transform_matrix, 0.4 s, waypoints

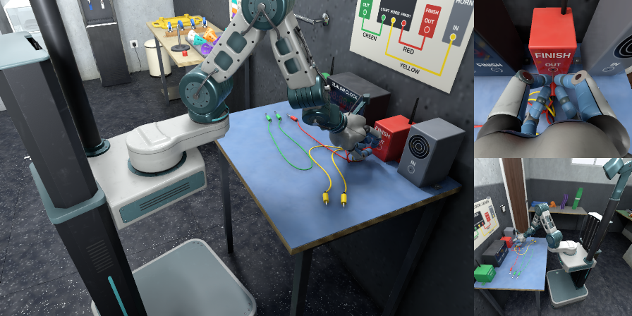R 605 -279 59, 74 -19 -64, -62 -57 -55, 15, tips 0 -16 157, 16 0 158, 0 18 158, -18 0 158. Base. Camera -185 -718 614, 47 66 -58, 80 -60 -4
matrix: 0.260 -0.618 0.742 0.605 -0.803 -0.565 -0.190 -0.279 0.537 -0.546 -0.643 0.059; gripper: 0.015; thumb: 0.000 -0.016 0.157; index: 0.016 0.000 0.158; middle: 0.000 0.018 0.158; ring: -0.018 0.000 0.158
base: 0.000 0.000 0.000

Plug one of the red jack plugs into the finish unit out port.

matrix: 0.262 -0.618 0.741 0.617 -0.800 -0.569 -0.191 -0.282 0.540 -0.542 -0.644 0.059; gripper: 0.001; index: 0.017 0.000 0.157; middle: 0.000 -0.005 0.145; ring: 0.001 0.000 0.148
